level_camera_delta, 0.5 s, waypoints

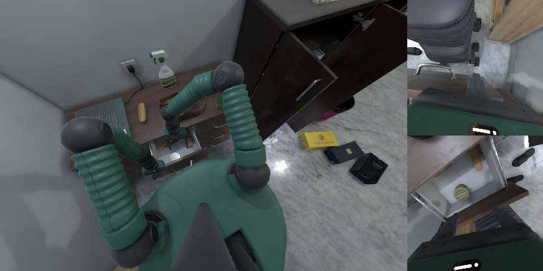R -147 774 254, 3 95 -30, 100 0 10, 90. L -264 869 103, 6 98 -20, -95 0 -30, 0. Camera 1028, 0 92 39, 100 0 0

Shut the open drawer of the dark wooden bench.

R500500500 L470500571529497510501
